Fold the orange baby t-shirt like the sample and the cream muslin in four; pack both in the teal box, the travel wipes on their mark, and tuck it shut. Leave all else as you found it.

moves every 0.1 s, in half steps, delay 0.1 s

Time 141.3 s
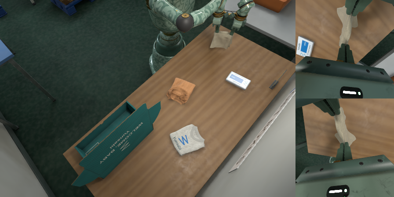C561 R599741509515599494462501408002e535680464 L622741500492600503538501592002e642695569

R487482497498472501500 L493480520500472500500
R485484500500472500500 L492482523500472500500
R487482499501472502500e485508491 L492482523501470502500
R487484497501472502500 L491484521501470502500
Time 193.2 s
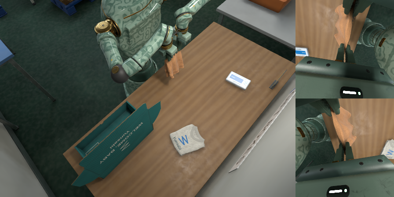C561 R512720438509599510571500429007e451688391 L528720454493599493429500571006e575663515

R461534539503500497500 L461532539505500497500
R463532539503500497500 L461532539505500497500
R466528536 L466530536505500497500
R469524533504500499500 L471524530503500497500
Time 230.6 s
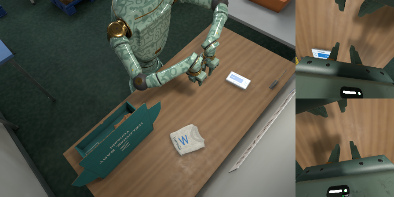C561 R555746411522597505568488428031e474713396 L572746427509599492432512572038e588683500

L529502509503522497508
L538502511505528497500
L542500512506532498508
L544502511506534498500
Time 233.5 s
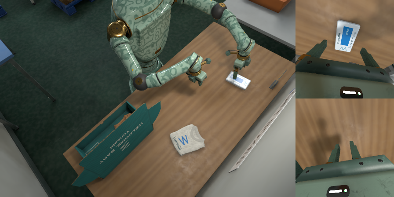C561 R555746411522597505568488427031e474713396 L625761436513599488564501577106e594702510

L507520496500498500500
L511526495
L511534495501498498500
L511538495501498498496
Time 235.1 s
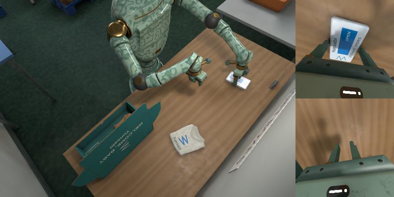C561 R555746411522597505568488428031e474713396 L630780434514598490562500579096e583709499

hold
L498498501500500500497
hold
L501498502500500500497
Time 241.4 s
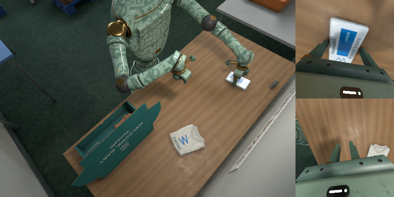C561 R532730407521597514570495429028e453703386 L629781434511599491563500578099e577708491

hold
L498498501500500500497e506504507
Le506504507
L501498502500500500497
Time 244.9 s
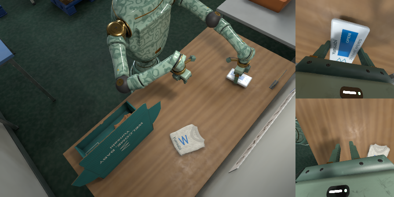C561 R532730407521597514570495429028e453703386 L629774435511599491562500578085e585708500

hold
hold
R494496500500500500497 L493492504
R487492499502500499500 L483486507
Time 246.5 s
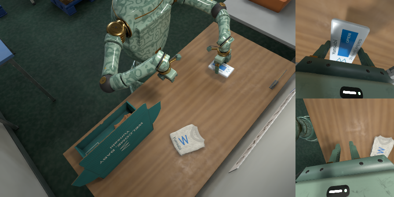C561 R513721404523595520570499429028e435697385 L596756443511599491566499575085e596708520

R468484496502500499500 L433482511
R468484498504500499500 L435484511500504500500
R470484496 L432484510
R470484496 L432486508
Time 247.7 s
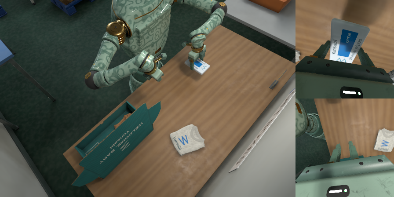C561 R497713401523594525571501429025e418692387 L559750447510599490571500571085e594702512

hold
hold
B498498500
B493493500
B485485500
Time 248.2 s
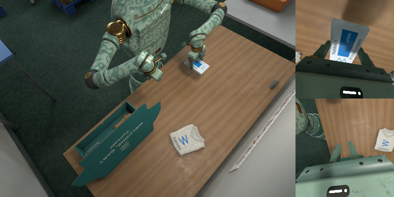C561 R496713401523594525571502429025e417692387 L559750447510599490571500570085e594702511

B478478500
B473473500
B471471499
B471470499
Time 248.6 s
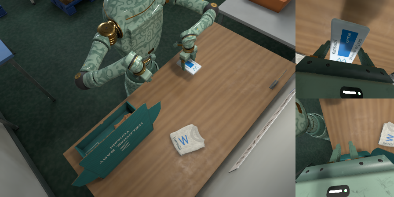C561 R482713401523594525571502429025e405692387 L544750447510599490571500570085e582702511

B475473500
L500498500 B479478500
B486486500
hold
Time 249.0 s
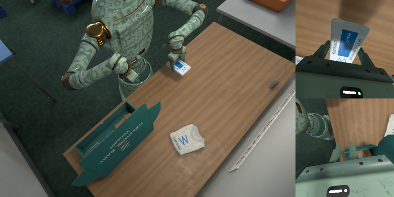C561 R466713400523594525571501429025e389692387 L529750446510599490571500570085e566702511

B499497500
B500493500
B500487500
B500482500
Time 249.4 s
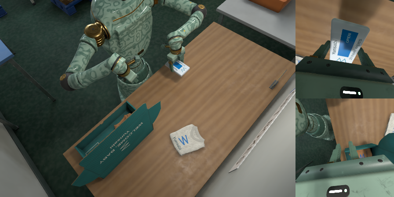C561 R465713399523594525571502429025e386692386 L528750445510599490571500570085e563702510

B500477500
B501471500
B501467500
B501462500
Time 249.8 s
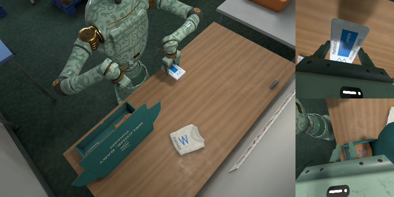C561 R457713392523594525571502429025e379692379 L520750437510599490571500570085e556702503

R498500501 B500458500
B500454500
B501451500
B501448500
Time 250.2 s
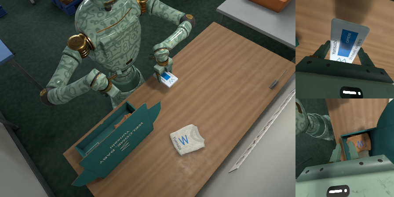C561 R444713378523594525571502429025e367692366 L506750424510599490571500570085e543702490

B501446501
B501444501
B501442500
B501440500
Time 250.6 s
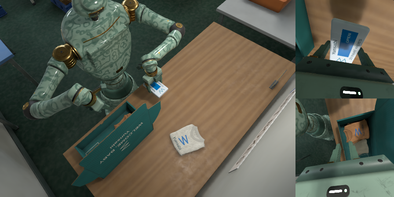C561 R428713361523594525571502429025e351692350 L490750407510599490571500570085e527702474

B501440500
B501441500
B501442500
B501441500
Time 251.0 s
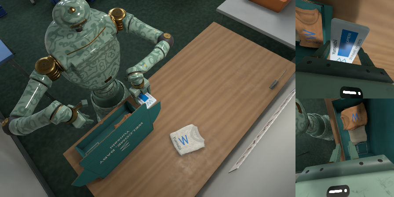C561 R410713342523594525571502429025e333692331 L472750388510599490571500570085e510702455

B501443500
B501445500
B501448500
B500451500
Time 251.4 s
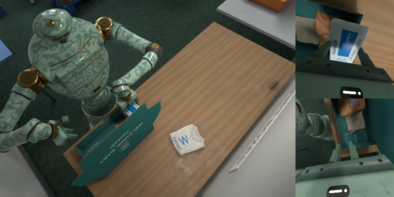C561 R393713325523594525571502429025e316692313 L455750371510599490571500570085e492702437

B500455500
B501459500
B501463500
B501468501
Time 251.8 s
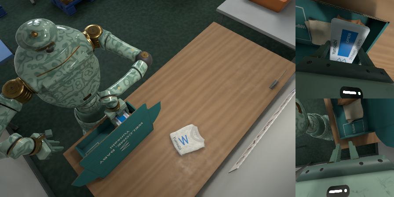C561 R380713311523594525571501429025e302692299 L442750357510599490571500570085e479702423

B500472500
B500477500
B500483500
B500488500
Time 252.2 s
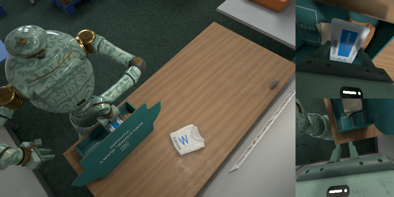C561 R372713303523594525571502429025e294692290 L434750349510599490571500571085e470702414

B500494500
hold
hold
L495500495
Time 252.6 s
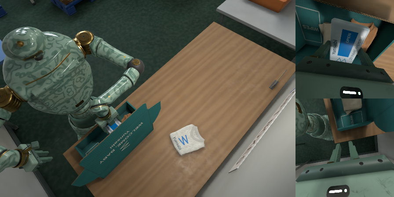C561 R370713301523594525571502429025e291692288 L433750347510599490571500571085e468702412

L486502485499500502500
L479504475497500503500
L473506468497500503500
L467510461495500503500
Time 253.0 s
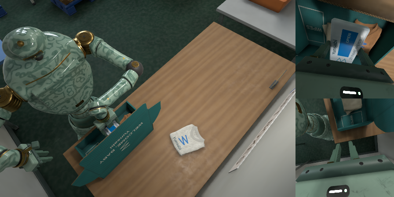C561 R370713301523594525571502429025e291692288 L430751343508599489571502571085e466703409

L464514456495500505500
L463516454493500506500
L463518454493500506500
L463518454493502506500
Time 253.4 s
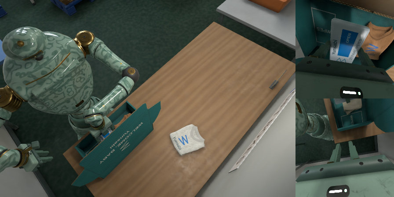C561 R370713301523594525571502429025e292692288 L422755334505599486571507571085e460706402

L463520454493502506500
L463522454491502506500
L464526456491500506500
L469530461493500506500
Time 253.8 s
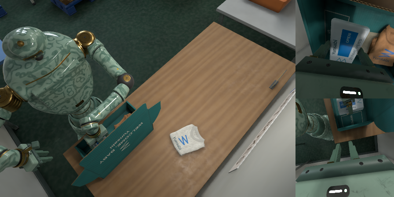C561 R370713301523594525571502429025e292692288 L415760324500598481571513569085e453711396

L475534467495502503500
L481538476
L488538485496500501500
L494532491
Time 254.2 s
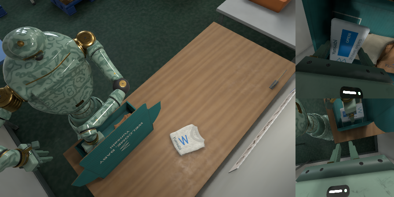C561 R370713301523594525571502429025e292692288 L410768317498598479571517568085e446717392

L497522495
L498512499
hold
hold
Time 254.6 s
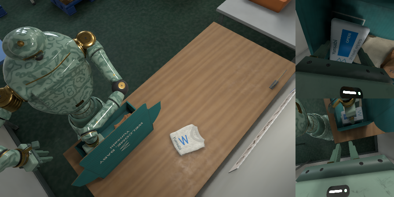C561 R370713301523594525571502429025e291692288 L409772316497597478571517568085e444720392

hold
L497504497
L494510493
L494514493
L497516497
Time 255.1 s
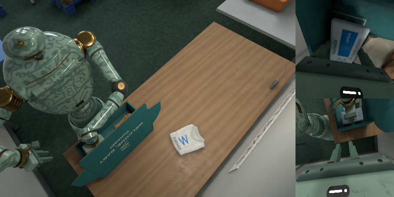C561 R370713301523594525571502429025e291692288 L408773315497597478571518568085e443721392

L498516501
L498512501
L498508501
L500506500
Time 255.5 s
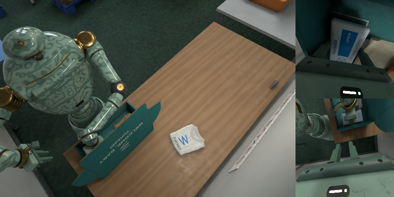C561 R370713302523594525571502429025e291692288 L408777315497597478571518568085e441722392

hold
hold
hold
L499498502502500499505
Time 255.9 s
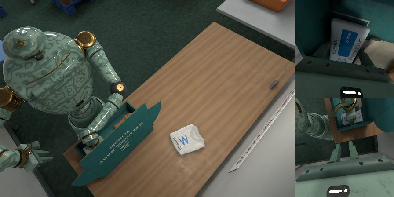C561 R370713301523594525571502429025e291692288 L408778315497597478571518568085e441723392

hold
hold
hold
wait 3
L498498501496500501497
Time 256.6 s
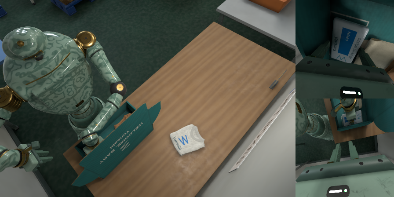C561 R370713302523594525571502429025e291692288 L408778315498598479571517569090e441723391

L498496499493500504500
L498496499493500506497
L498498499495500505500
hold
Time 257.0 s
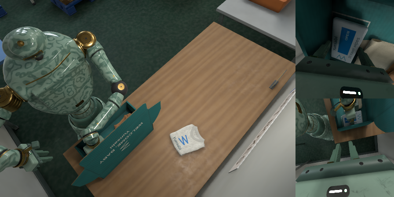C561 R370713302523594525571502429025e291692288 L407777314495597475570522568084e442723393

hold
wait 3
L501490502
L501480502500502500497
L503468505
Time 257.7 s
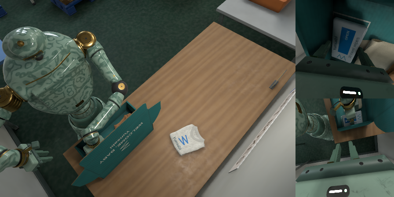C561 R370713301523594525571502429025e291692288 L407776314494596474570522567083e442724393

L506460509501500498497
L508452514503500497500
L509448518505500497497
L514446521505500497500
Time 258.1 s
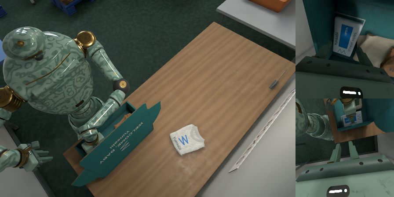C561 R370713301523594525571502429025e291692288 L409767317495597475571521567075e445719393

L514446523505500495497
L517448525505498495500e519468503
L517452526507498494497
L520456528507500494500
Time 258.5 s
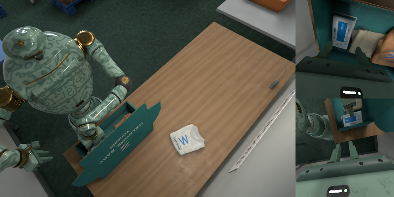C561 R370713302523594525571502429025e291692288 L412756321499598479571516569069e450712393

L519462526507500494497
L513472519
L510482514503498497497
hold
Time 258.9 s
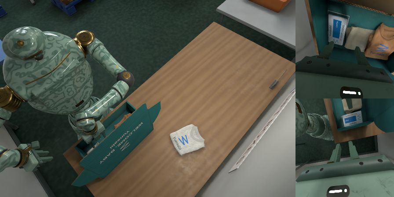C561 R370713302523594525571502429025e291692288 L416749326502598482571511569063e454705395

L501496504502500499497
hold
L500498500500500500497
L498500501
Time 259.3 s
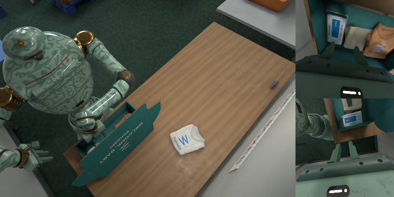C561 R370713302523594525571502429025e291692288 L416748327503599483571510570057e455704395

L498500501500500500497
hold
L500498500500500500497
R499488502e497488503 L501488502e501484502
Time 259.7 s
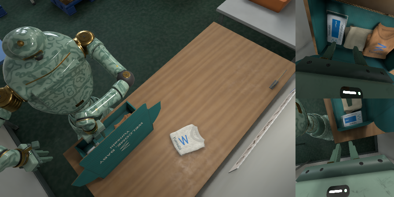C561 R370713302523594525571502429025e291692288 L416748327503599483571510570051e455704395

R499474502e495470505 L499474502e500462506
R499460502e494454508 L499460502e496444507
R497452503e496448507 L499452502e494436508
R498444501e498446507 L498444501498500501500e494432508
